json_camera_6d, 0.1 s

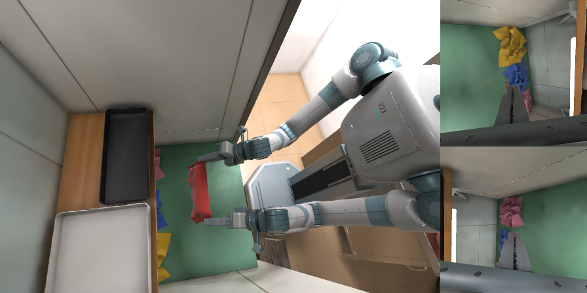R -77 54 882, -83 19 52, 55 35 76, 3. L -43 277 788, -84 21 51, -55 -28 -79, 3. Base. Camera 1850, 12 -40 -91
{"right": {"position": [-0.077, 0.054, 0.882], "rotation": [0.037, -0.916, 0.399, 0.551, 0.352, 0.756], "gripper": 0.003}, "left": {"position": [-0.043, 0.277, 0.788], "rotation": [0.020, 0.937, -0.349, -0.547, -0.281, -0.788], "gripper": 0.003}, "base": [0.000, 0.000, 0.000]}

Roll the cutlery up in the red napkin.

{"right": {"position": [-0.077, 0.054, 0.882], "rotation": [0.038, -0.916, 0.399, 0.551, 0.353, 0.757], "gripper": 0.004}, "left": {"position": [-0.043, 0.277, 0.788], "rotation": [0.020, 0.937, -0.349, -0.547, -0.282, -0.789], "gripper": 0.004}, "base": [-0.003, 0.003, 0.000]}
